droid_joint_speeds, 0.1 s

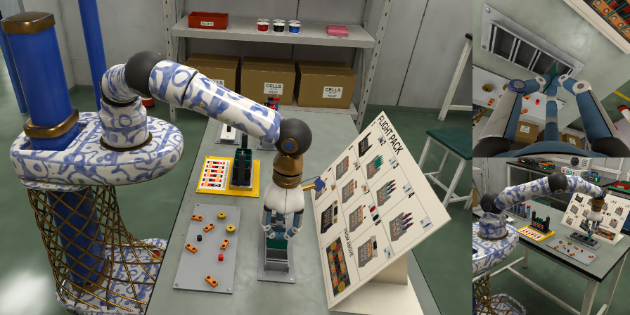R joints -117 -62 -128 66 -47 73 78, 527 -361 76, 0 0 -100, -2 -100 0, 0, tips 0 -9 146, 5 4 146, -6 4 146. Torso joints 527. Base. Camera 440 -977 658, -3 85 -53, 100 6 4

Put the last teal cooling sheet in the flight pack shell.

[0.00, 0.07, 0.04, -0.05, 0.04, 0.10, -0.03, 0.95, 0.000, 0.000, 0.000, 0.000, 0.000, 0.000, 0.000, 0.000, 0.000, 0.000, 0.000, 0.000, 0.00]
